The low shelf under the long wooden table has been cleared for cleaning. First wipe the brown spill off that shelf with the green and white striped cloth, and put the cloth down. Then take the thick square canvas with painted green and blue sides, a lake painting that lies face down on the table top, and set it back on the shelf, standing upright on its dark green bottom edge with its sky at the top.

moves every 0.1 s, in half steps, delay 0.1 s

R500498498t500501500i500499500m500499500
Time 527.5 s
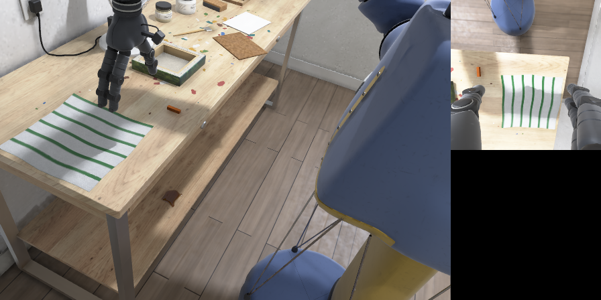C542 R460627442500600501458501409152t500408677i515590678m485590678e530514523

R490508499t500509500i500491500m500491500
R476524502t500512500i500488500m500488500
R457542506t500511500i500489500m500489500
R439556508t500509499i500490499m500490499
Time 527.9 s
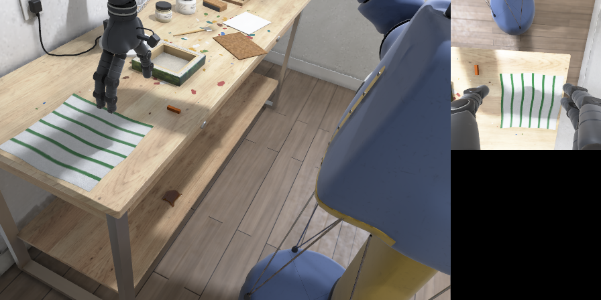C542 R456630443500600500458501409139t500418677i515580679m485580679e528516522

R429566509t500507500i500496500m500496500
R429568509t500506500i500496500m500496500e461550470
R429568511t500497500e463550468
R427570511t500503502i500491501m500491501e463558468
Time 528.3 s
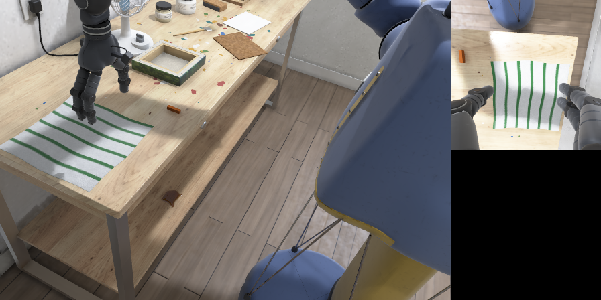C542 R440645445501600500458501409124t500427677i515573678m485573678e520526516

R429568511t500501500i500498500m500498500e463562466
R431566511t500507500i500496500m500496500e467560466
R443554508t500515501i500491501m500491501
R457540506t500501500i500499500m500499500
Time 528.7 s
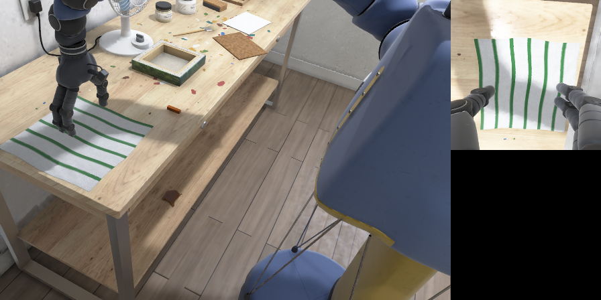C542 R425660448502600500458501409116t500430678i515568679m485568679e512538508

R476522504t500496499i500504499m500504499
hold
hold
hold
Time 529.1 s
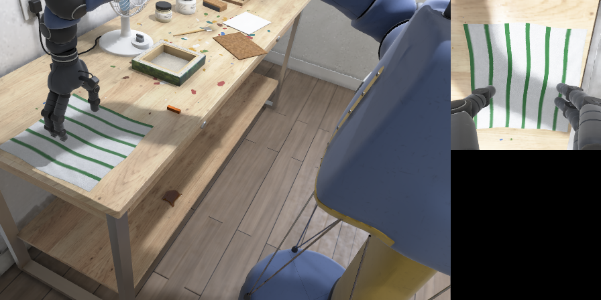C542 R420664449501600500458501409119t500429677i515570678m485570678e510543505

hold
hold
hold
R502496496
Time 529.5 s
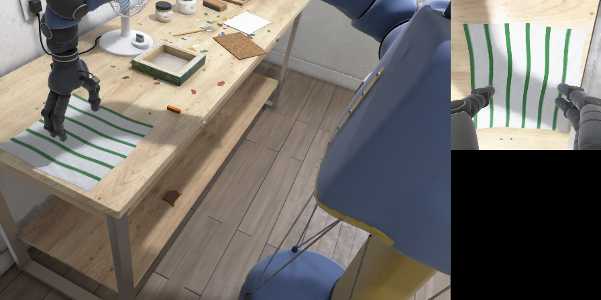C542 R420664449500600501458501409120t500428677i515570678m485570678e510543505

hold
hold
R502502498
R502522498
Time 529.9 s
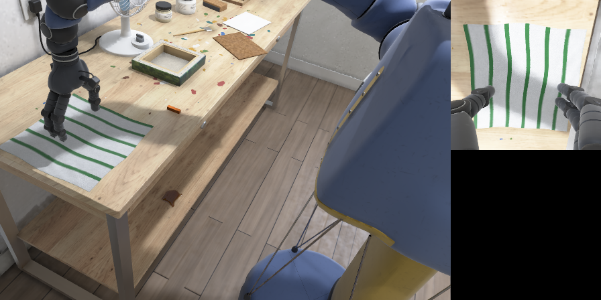C542 R420664449500600501458501409120t500428677i515570678m485570678e510543505

R502542498
R500548498
R500544498500502502500
R502536498e492526501
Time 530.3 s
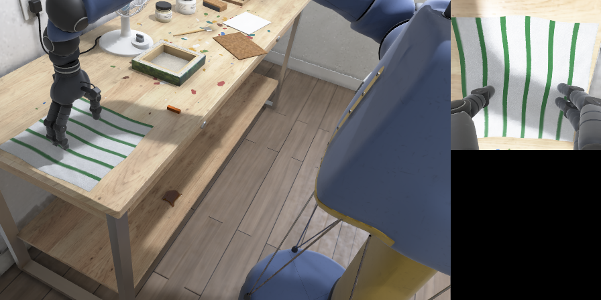C542 R420673449500600501458501409120t500428677i515570678m485570678e508548505

R502526498e494518497
R502512498
R502504498
hold
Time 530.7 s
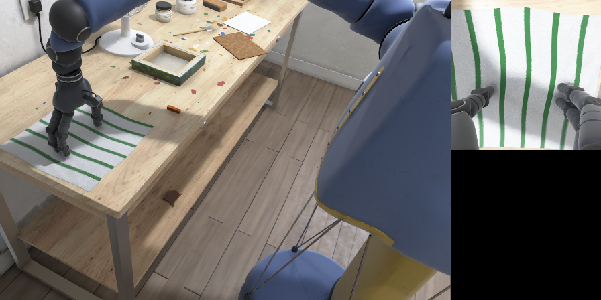C542 R420678449500600500458500409120t500428677i515571678m485571678e507552506

hold
R502502498
R502506498
hold
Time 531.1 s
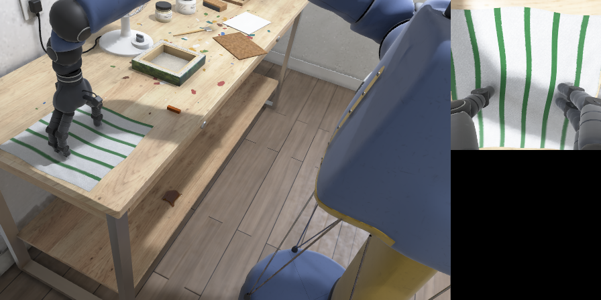C542 R420678449500600500458500409120t500428677i515571678m485571678e507552506

hold
R502504498t500508500i500494500m500494500
R502502498
Rt500507500
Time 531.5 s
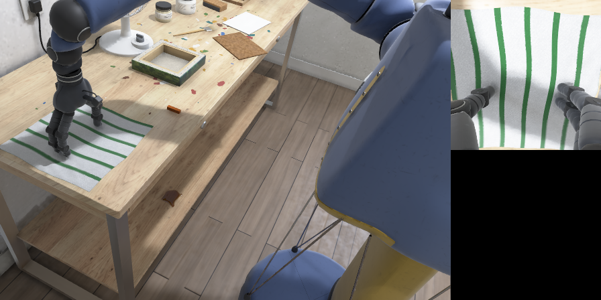C542 R420678449500600500458500409117t500430676i515569678m485569678e507552506

Rt500503500i500494500m500494500
Ri500493501m500493501
R502502498i500493501
Rt500503501i500493501m500493501
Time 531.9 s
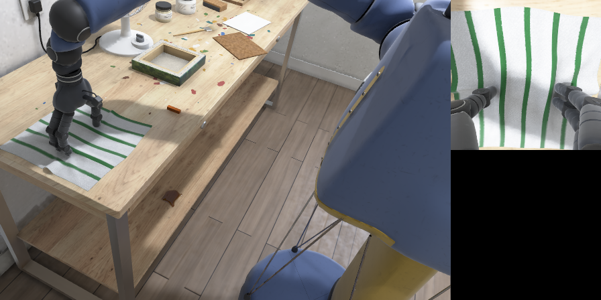C542 R420678449500600500458500409109t500433676i515564678m485564678e507552506

Rt500504500
Rt500505500i500495500m500495500
R502502498i500495500m500495500
Rt500504500i500495500m500495500
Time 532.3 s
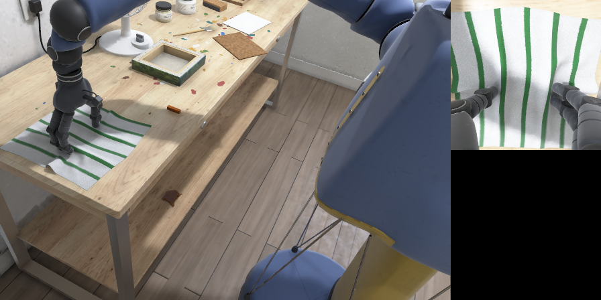C542 R420678449499600500458500409101t500436676i515560678m485560678e507552506

R502500498t500504500i500494500m500495500
Rt500505500m500495500
Ri500495500m500495500
Rt500504500i500494500m500495500
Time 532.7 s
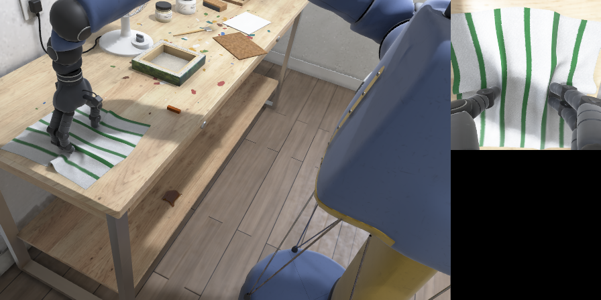C542 R420678449500600500458500409093t500440676i515555678m485555678e507552506

Rt500504500m500495500
Rt500504500i500495500m500495500
Rt500505500i500495500m500495500
Rt500505500i500495500m500495500
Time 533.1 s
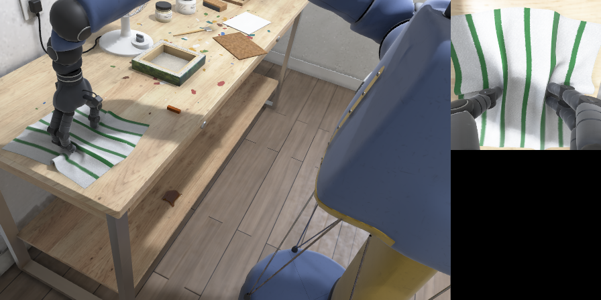C542 R420678449500600500458500409085t500443676i515551678m485551678e507552506

Rt500505500i500495500m500495500
Rt500505500i500495500m500495500
Rt500505501i500495501m500495501
Rt500505501i500495501m500495501
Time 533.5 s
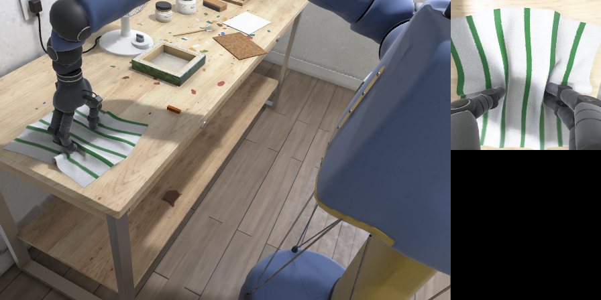C542 R420678449500600500458500409075t500449676i515546678m485546678e507552506

Rt500505500i500495500m500495500
Rt500505500i500495500m500495500
Rt500505500i500495500m500495500
Rt500505500i500495500m500495500
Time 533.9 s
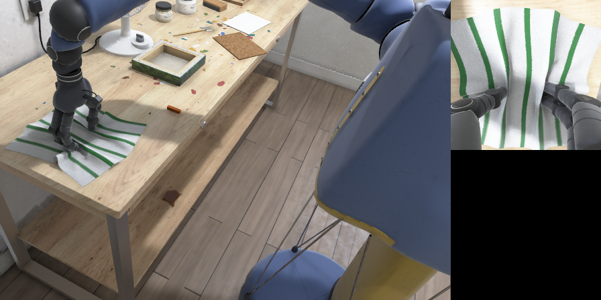C542 R420678449500600500458500409065t500454677i515541678m485541678e507552506

Rt500505500i500495500m500495500
R502500498t500505500i500495500m500495500
Rt500505500i500495500m500495500
Rt500505500i500495500m500495500
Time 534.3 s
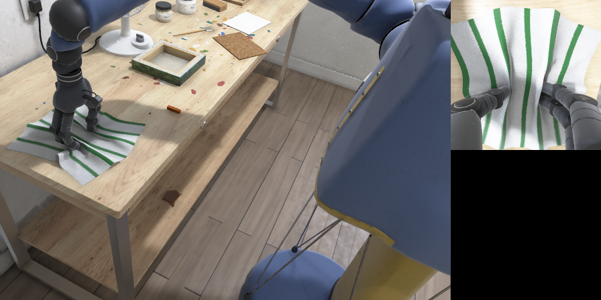C542 R420678449500600500458500409056t500458677i515537678m485537678e507552506

Rt500505500i500495500m500495500
Rt500505500i500495500m500495500
Rt500505500i500495500m500495500
Rt500505500i500495500m500495500
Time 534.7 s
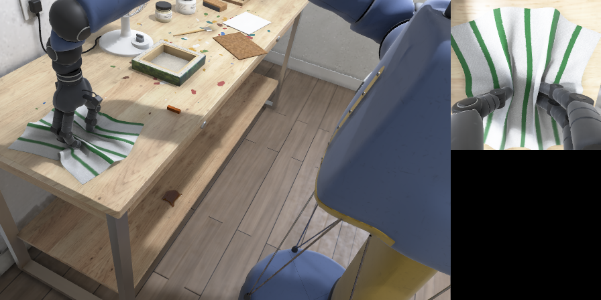C542 R420678449500600501458500409045t500463677i515530678m485531678e507552506

Rt500505500i500495500m500495500
Rt500505500i500495500m500495500
Rt500505500i500495500m500495500
Rt500505500i500495500m500495500
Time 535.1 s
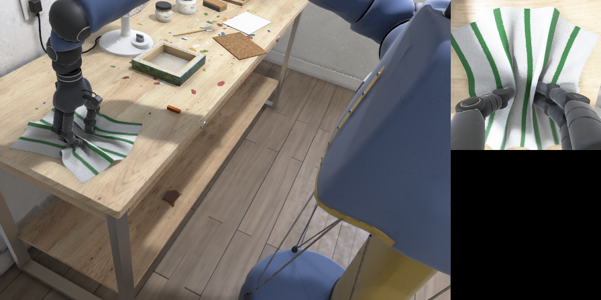C542 R420678449500600501458501409034t500468677i515525678m485525678e507552506

Rt500505500i500495500m500495500
Rt500505500i500495500m500495500
Rt500505500i500495500m500495500
Rt500505500i500495500m500495500
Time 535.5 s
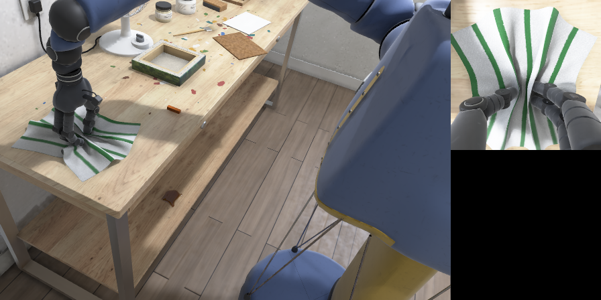C542 R420678449500600501458501409024t500474677i515519678m485520678e507552506

Rt500505500i500495500m500495500
Rt500505500i500495500m500495500
Rt500505500i500495500m500495500
Rt500505500i500495500m500495500
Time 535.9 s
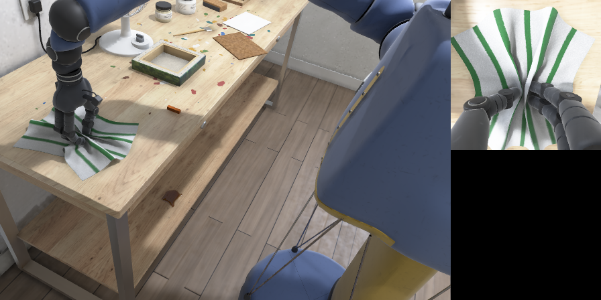C542 R420678449500600501458501409013t500479677i515514678m485514678e507552506

Rt500505500i500495500m500495500
Rt500505500i500495500m500495500
Rt500505500i500495500m500495500
Rt500505500i500495500m500495500
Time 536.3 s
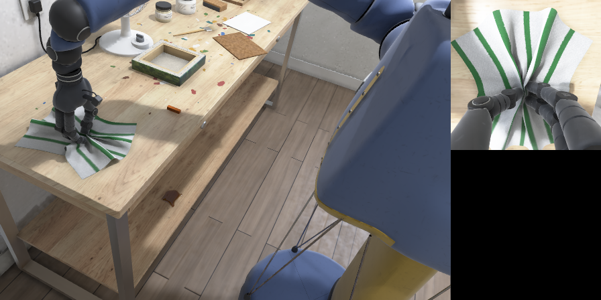C542 R420678449500600501458500409002t500484677i515509678m485509678e507552506

Rt500505500i500494500m500494500
Rt500502499i500498499m500498499
Rt500510496i500492496m500492496
Rt500518492i500485493m500486493
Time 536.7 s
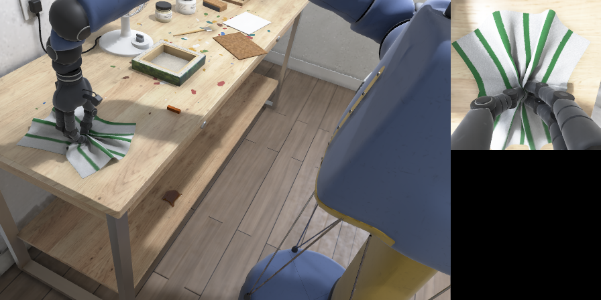C542 R420678449500600500458500409000t500486678i515506679m485506679e507551506

Rt500523489i500481491m500482491
hold
hold
hold
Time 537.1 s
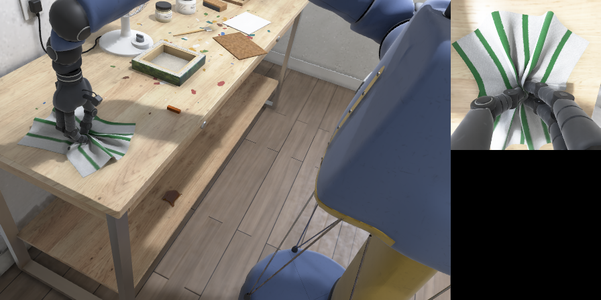C542 R420678449500600501458500409000t500487677i515505678m485505678e507552506

R500484498
R502462496498500500500
R507436493494502497500
R511420487489506493500
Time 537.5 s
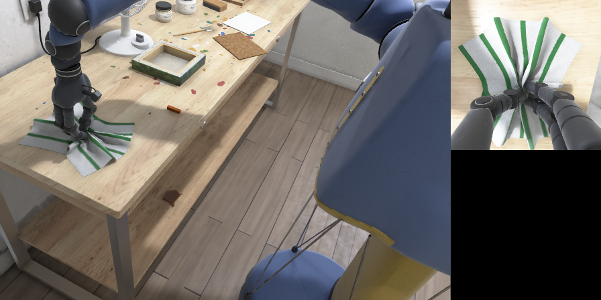C542 R420673448500600499458499409000t500487677i515505678m485505678e508550506

R520412478477512486500e512480523
R529416469468516479500
R536416463464516476500
R538418464462516474500
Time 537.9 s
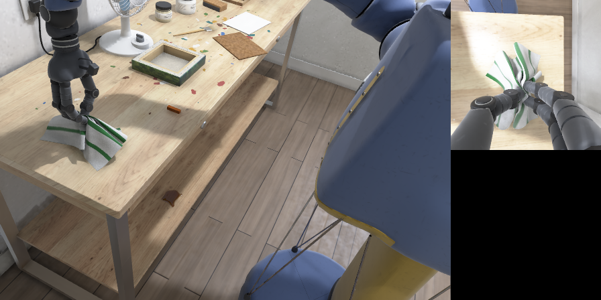C542 R425655443510598481448489415000t500487677i515505678m485505678e511544513

R542420460460516474500
R549428457461514472500
R555450457461512472500
R559474458461510470500e504578563
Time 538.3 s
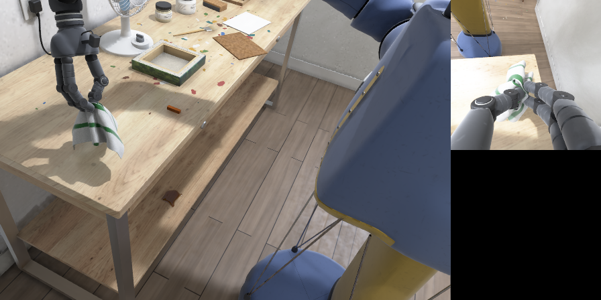C542 R435638433523586454436478426000t500487677i515505678m485505678e514549526

R564488460461508468500
R568494463463508468500
R576500468463510468500
R581500472465508470500e530634576
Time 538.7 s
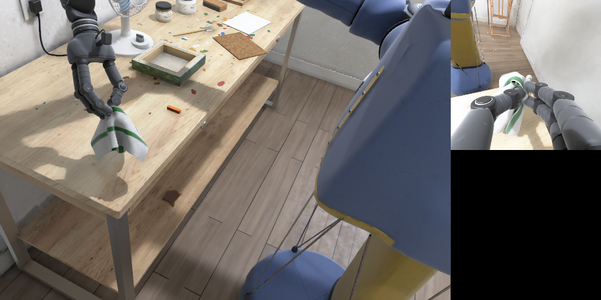C542 R449635425535564432426475438000t500488676i515505678m485505678e516569542

R591502477469508473500e542638577
R599502480470508475500e553652574
R602508484472510477500e561660571
R608514489478512482500e577652568
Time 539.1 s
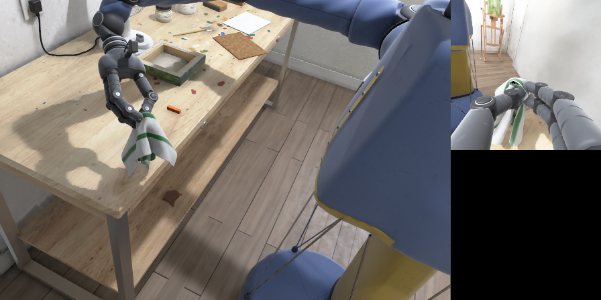C542 R469635420540541418418477448000t500488676i515505678m485505678e524598559

R611520497481516486500e590648568
R605528515485524488500e617638578
R593538534487530491500
R592550540491538493500
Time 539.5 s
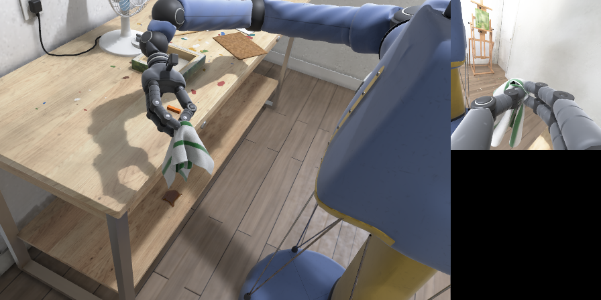C542 R491640422530528409409479464000t500488676i515505678m485505678e544628574

R595562534494542495500
R590576519494542495500e669588560
R580586502494538495500
R567594491495536493500
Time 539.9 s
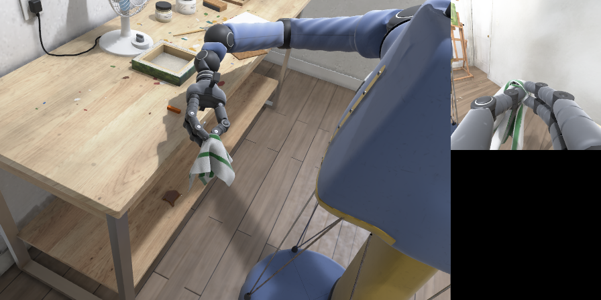C542 R510654428502523403402481494000t500488676i515505678m485505678e578649590

R556598488497534494500
R548602487497534494500
R539602488497534492500e616566490
R531602491497534492500e612560485
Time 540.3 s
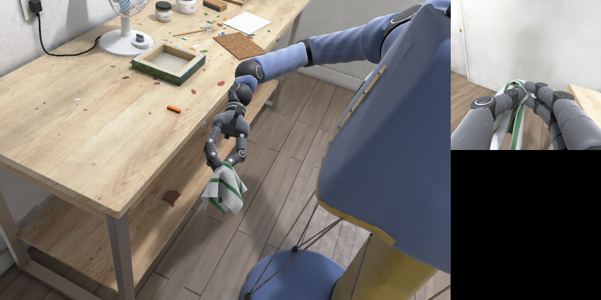C542 R520673426481521404402485516000t500488676i515505678m485505678e606666591

R521602496497536492500e611558477
R508604505497540490500e612558471
R497604514497544490500e608556465
R485598525497546490500e601552460
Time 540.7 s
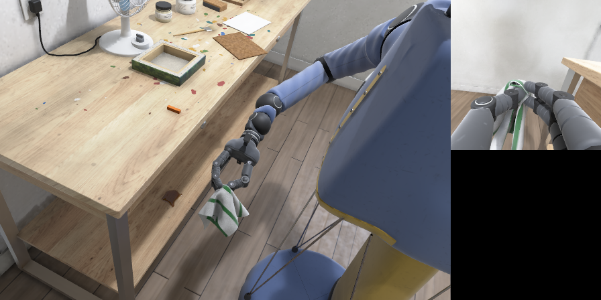C542 R523698426454522414411494545000t500488676i515505678m485505678e628679586

R476592534497548490500e593548455
R474588542499548490500
R477586546499548490500
R483584551499548490500
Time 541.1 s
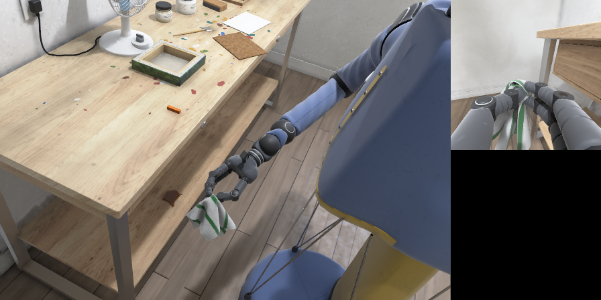C542 R518718435430525433431502572000t500488676i515505678m485505678e647690577

R486582555501548488500
R490582559502548484500e558540440
R492578561502548484500e551538439
R495578566504546482500e547536438
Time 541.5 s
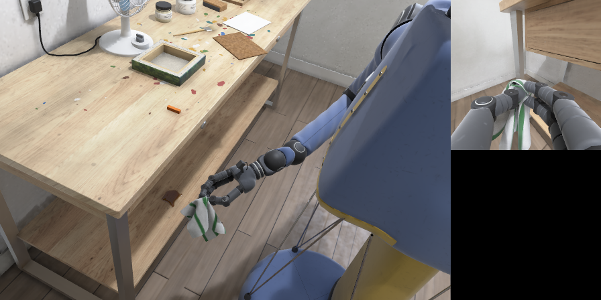C542 R515736448415533459459508591000t500488676i515505678m485506678e662698566

R501578570504546480500e543534438
R507576573502546478500e536532439
R515574574500544476500e532528445
R522576575501542474500e529526449
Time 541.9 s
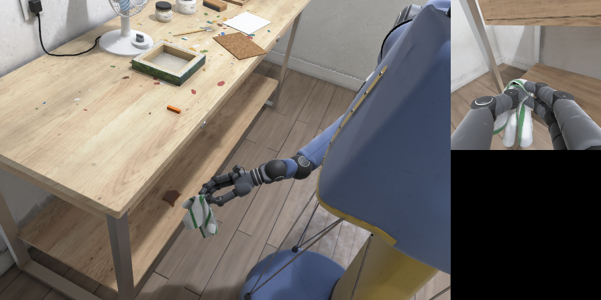C542 R516753464413547487491511599000t500488676i515505678m485506678e670704554

R532574576501540474500e527522453
R545572573499540472500e526516458
R542558561498534476500
R523530533499520486500
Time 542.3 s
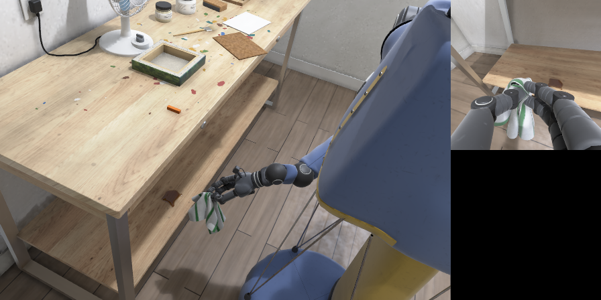C542 R525770481424564509521512597000t500488676i515505678m485506678e677708546

R503506508
R496498500
hold
hold
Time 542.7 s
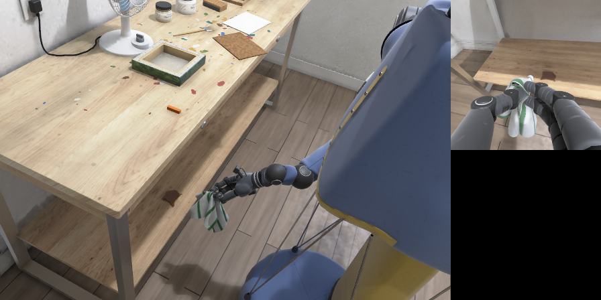C542 R527773484427567513526511596000t500488676i515505678m485506678e678709543

hold
R498496498
R496496500
hold
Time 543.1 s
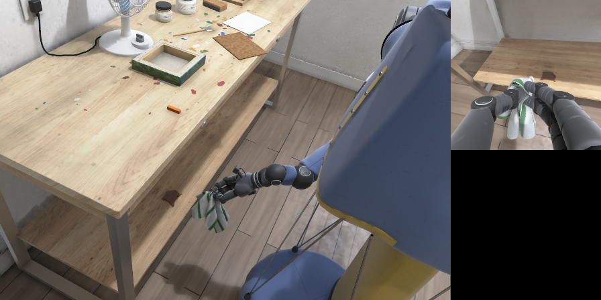C542 R527773484427567513527511596000t500488676i515505678m485506678e678709543

hold
hold
hold
hold
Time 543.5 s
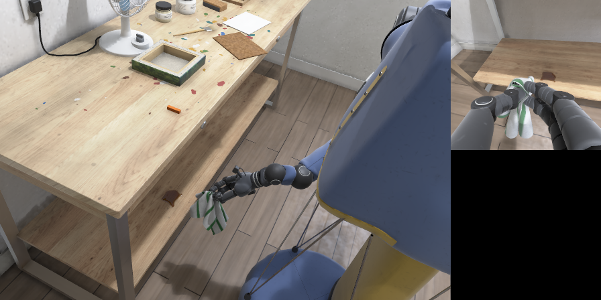C542 R526773484427567513527511596000t500488676i515505678m485506678e678709543

R483508504500502498500
R464520514500504496500
R445532523502508496500e453518489
R431540529503510494500e441522484
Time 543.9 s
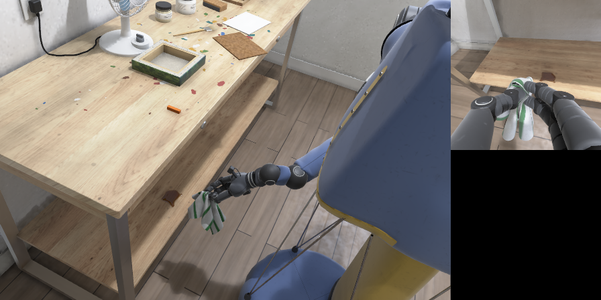C542 R521776486428568515529510595000t500488676i515505678m485506678e675711542

R422542532503510494500e436524481
R420544534503510494500e434524477
R422546534503510494500e434524475
R420544534503510494500e430522473
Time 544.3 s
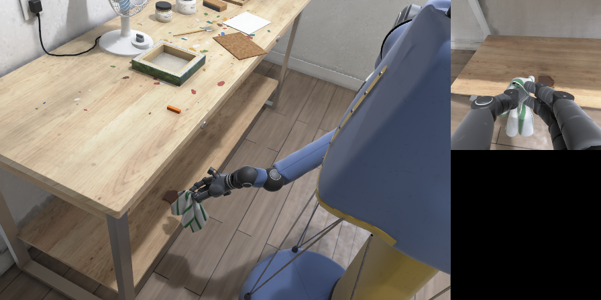C542 R506785493432570521535507593000t500488676i515505678m485506678e661716537

R420546532503510494500e429520471
R422544532501510494500e427518468
R422546534501510494500e425516468
R422546534503510494500e421514466
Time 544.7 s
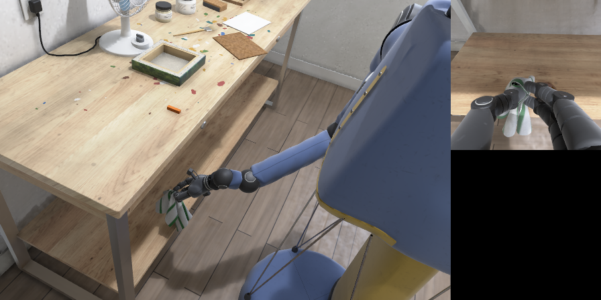C542 R486797501437573528544503590000t500488676i515505678m485506678e645721530

R424550532503510494500e421510464
R429556529500508496500e425508464
R435564527500504496500e431504467
R441570526e433502467
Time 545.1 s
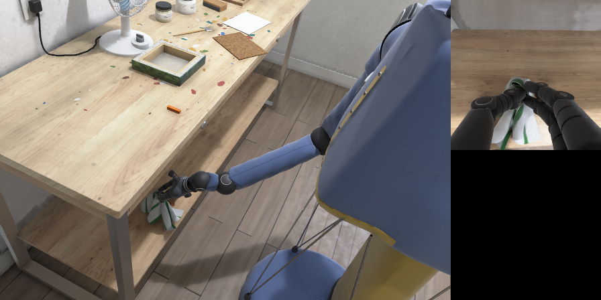C542 R472808508441574532549501587000t500488676i515505678m485506678e628723523

R449568523e437500467
R458564522e441498472
R473556513500500500500e454498475
R487544507e470500481
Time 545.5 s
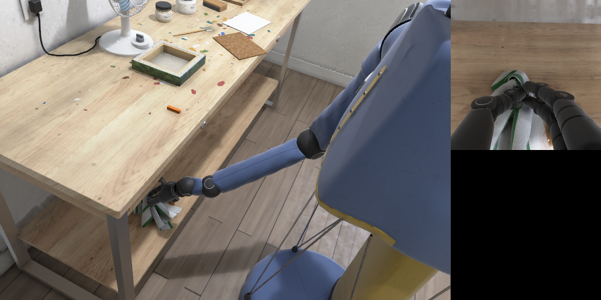C542 R459826514442575533550500587000t500488676i515505678m485506678e613723516

R505524509e494500495
R516504516e513500509
R529500533e528500523
R535500552e535498534
